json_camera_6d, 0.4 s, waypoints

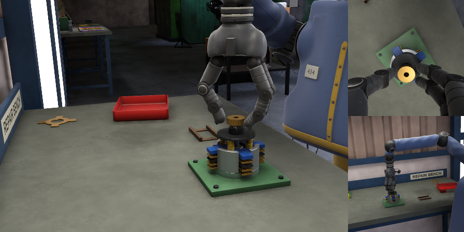R 121 -2 806, 3 96 27, 92 8 -38, 41, tips 0 -33 177, 15 31 178, -15 31 178. Base. Camera 347, -4 -96 -27
{"arm": {"position": [0.121, -0.002, 0.806], "rotation": [0.386, -0.255, 0.887, 0.922, 0.078, -0.379], "gripper": 0.041, "thumb": [0.000, -0.033, 0.177], "index": [0.015, 0.031, 0.178], "middle": [-0.015, 0.031, 0.178]}, "base": [0.000, 0.000, 0.000]}

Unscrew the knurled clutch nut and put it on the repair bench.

{"arm": {"position": [0.122, -0.003, 0.806], "rotation": [0.930, -0.124, 0.346, 0.366, 0.239, -0.899], "gripper": 0.040, "thumb": [0.000, -0.032, 0.176], "index": [0.015, 0.030, 0.177], "middle": [-0.015, 0.030, 0.178]}, "base": [0.000, 0.000, -0.001]}
